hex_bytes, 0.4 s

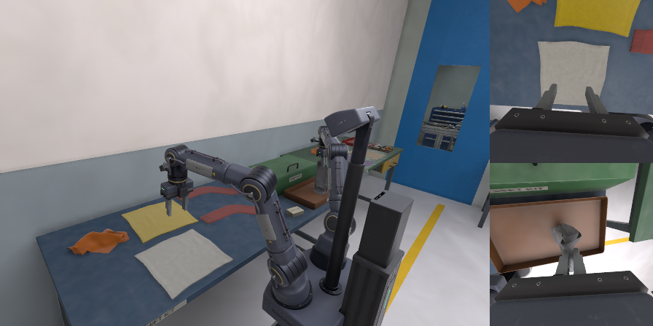R 531 526 1545, 15 98 14, 69 -21 69, 7. L -230 510 869, -6 100 6, 71 0 70, 56. Base. Camera 1523, 2 33 94, 100 -6 0

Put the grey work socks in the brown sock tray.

80A950A3F800800800F128018047FF8008008007DB800800800
